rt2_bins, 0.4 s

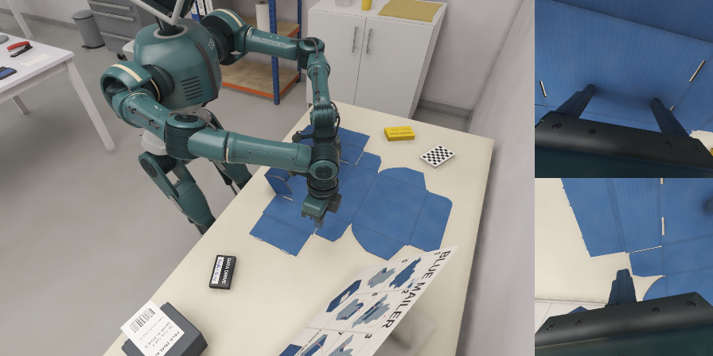R 624 -207 77, 0 -1 -100, -3 100 -1, 0. L 545 20 16, 12 0 -99, 1 100 0, 100. Base. Camera 822 -689 762, -41 57 -71, 85 53 -6

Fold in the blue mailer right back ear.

0 137 126 93 127 127 131 255 128 128 128 128 128 128 23 128 128 128
